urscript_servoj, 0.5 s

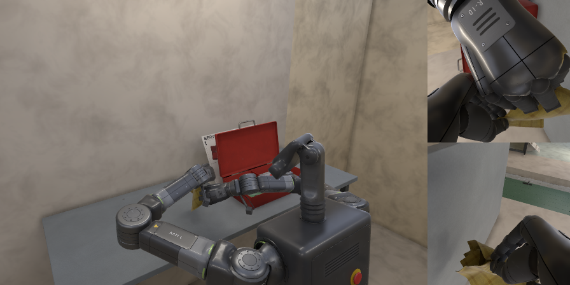R joints 84 30 -74 114 36 -54 -21, 558 24 132, 87 0 -49, -1 100 -1, 0, tips 12 37 125, 17 50 125, 4 52 127, -13 48 122, -28 49 109. L joints 109 37 -90 106 56 -40 -21, 604 26 207, 86 1 -50, -1 100 0, 0, tips 13 -36 125, 17 -51 125, 2 -48 125, -12 -47 122, -28 -49 109. Torso joints 207. Base. Camera -371 593 782, 78 -52 -34, -56 -83 -1
servoj([1.4585, 0.5231, -1.2848, 1.9956, 0.6203, -0.9446, -0.3598]) # right
rq_move(255) # right
set_thumb([0.012, 0.037, 0.125]) # right
set_index([0.017, 0.050, 0.125]) # right
set_middle([0.004, 0.052, 0.127]) # right
set_ring([-0.013, 0.048, 0.122]) # right
set_little([-0.028, 0.049, 0.109]) # right
servoj([1.8975, 0.6426, -1.5737, 1.8512, 0.9725, -0.6905, -0.3609]) # left
rq_move(255) # left
set_thumb([0.013, -0.036, 0.125]) # left
set_index([0.017, -0.051, 0.125]) # left
set_middle([0.002, -0.048, 0.125]) # left
set_ring([-0.012, -0.047, 0.122]) # left
set_little([-0.028, -0.049, 0.109]) # left
set_torso([0.207])
set_base([0.000, 0.000, 0.0000])

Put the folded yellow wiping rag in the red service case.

servoj([1.4580, 0.5219, -1.2848, 1.9959, 0.6193, -0.9460, -0.3580]) # right
rq_move(165) # right
set_thumb([0.015, 0.016, 0.125]) # right
set_index([0.020, 0.076, 0.126]) # right
set_middle([0.004, 0.075, 0.127]) # right
set_ring([-0.014, 0.074, 0.123]) # right
set_little([-0.028, 0.080, 0.110]) # right
servoj([1.8981, 0.6427, -1.5736, 1.8504, 0.9745, -0.6906, -0.3627]) # left
set_thumb([0.017, -0.060, 0.116]) # left
set_index([0.019, -0.037, 0.120]) # left
set_middle([0.004, -0.041, 0.122]) # left
set_base([0.000, 0.000, 0.0002])
